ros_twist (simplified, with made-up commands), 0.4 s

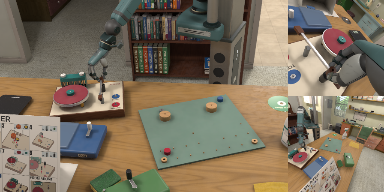R 294 671 121, -17 8 -98, 58 82 -3, 12, tips 15 31 124, 24 59 126, 6 58 125. Base. Camera -585 1699 924, 44 -70 -57, -87 -49 -6

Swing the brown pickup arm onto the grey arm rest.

twist: {linear: {x: 0.001, y: 0.000, z: -0.033}, angular: {x: -0.03, y: 0.01, z: 0.00}}
gripper: {position: 0.000}
thumb: {thumb_x: 0.000, thumb_y: 0.000, thumb_z: 0.000}
index: {index_x: 0.000, index_y: 0.000, index_z: 0.000}
middle: {middle_x: 0.000, middle_y: 0.000, middle_z: 0.000}
cmd_vel: {linear: {x: 0.000, y: 0.000}, angular: {z: 0.000}}
